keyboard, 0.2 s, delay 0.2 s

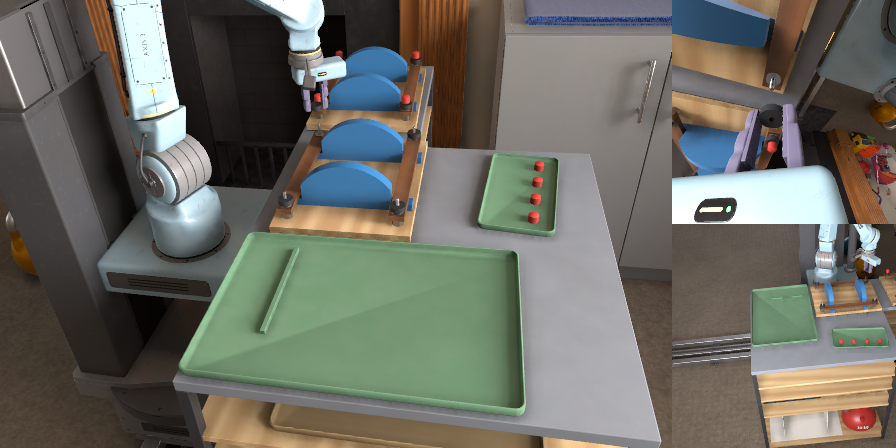R -89 544 1200, 0 100 0, -95 0 -32, 25. Base. Camera 654, -4 58 82, 100 6 0

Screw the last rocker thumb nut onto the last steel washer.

> f1 x25
